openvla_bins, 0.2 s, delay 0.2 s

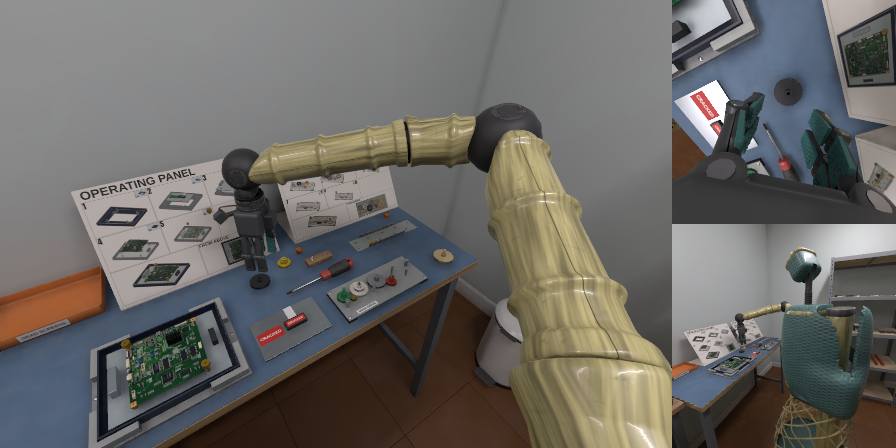R -185 78 750, 1 82 58, 13 -57 81, 60. Base. Head -20 35. Camera 606, 0 -81 -58

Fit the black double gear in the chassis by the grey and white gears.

124 136 133 128 128 128 138 128 128 128 128 128
